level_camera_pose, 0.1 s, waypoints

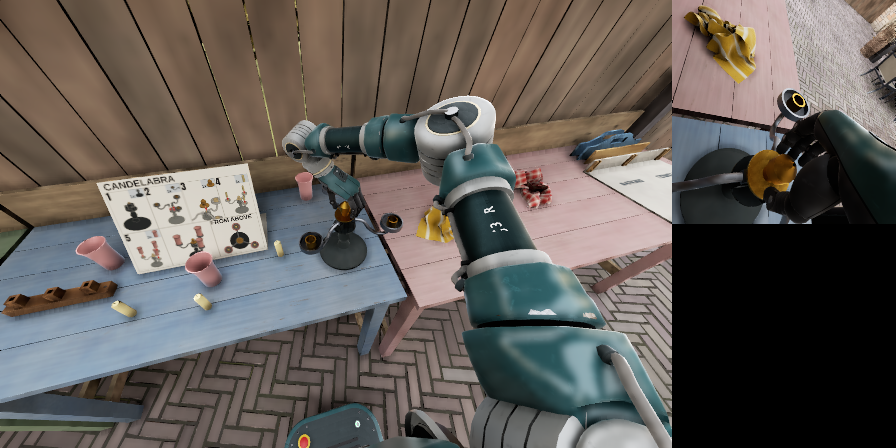R 25 449 480, -1 100 1, 97 1 -23, 40, tips 15 20 124, 21 74 125, 4 75 125, -13 75 122, -28 76 109. Base. Camera 660, 0 74 68, 100 0 0
R506612370499600501597501477040t500500500i500500500m500500500r500500500l500500500 B500500500

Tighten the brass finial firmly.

R507612370499600500587501548040t500501500m500501500
